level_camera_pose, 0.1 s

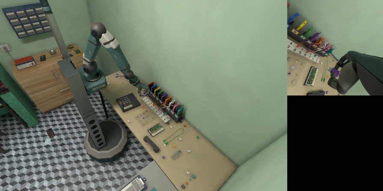R 22 912 846, 6 93 -37, 99 -1 15, 4, tips 19 34 107, 18 60 108, 6 45 63. Base. Camera 1249, 1 73 69, 100 -1 0
R506728461506593463599499515004t500500500i500500500m500500500 B500500500

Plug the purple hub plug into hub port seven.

R513734451510588454598499519000t502524484i505478484
